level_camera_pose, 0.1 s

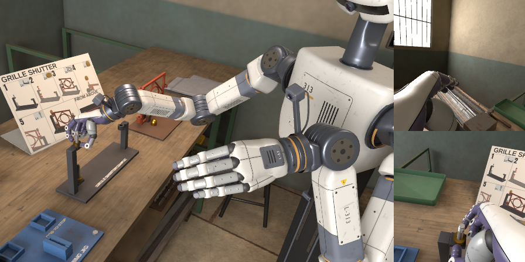R -288 629 884, -26 87 -43, -85 0 52, 17, tips 17 24 106, 17 70 108, 6 43 71, -10 42 62, -21 39 56. L 52 341 458, -78 58 23, 54 42 73, 96, tips 15 12 123, 21 -106 124, 4 -106 125, -13 -107 122, -28 -104 102. Camera 811, 7 51 86, 99 -14 0
R428657471474587457415500552017t500500500i500500500m500500500r500500500l500500500 L513585364422558523554542573096t500500500i500500500m500500500r500500500l500500500

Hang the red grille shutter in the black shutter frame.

Rm500500503r500500502l500500503 L513585365
